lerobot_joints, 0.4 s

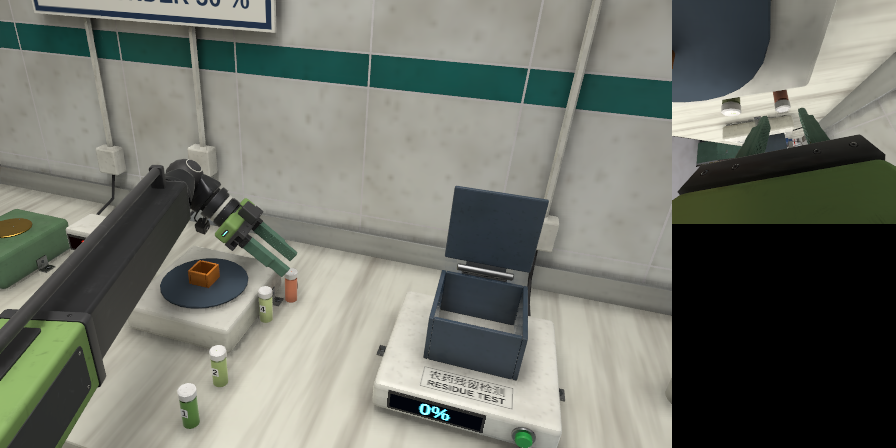R joints 29 356 -51 -97 95, 697 -580 95, -47 -62 -62, 80 -61 0, 50. Torso joints 555. Camera -127 -260 651, 78 -41 -47, -45 -89 3
{"j1.pos": 28.7, "j2.pos": 356.3, "j3.pos": -51.0, "j4.pos": -96.7, "j5.pos": 95.3, "grip.pos": 45, "t1.pos": 555.4}

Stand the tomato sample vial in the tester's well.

{"j1.pos": 29.9, "j2.pos": 355.1, "j3.pos": -46.5, "j4.pos": -95.4, "j5.pos": 95.0, "grip.pos": 43, "t1.pos": 554.2}
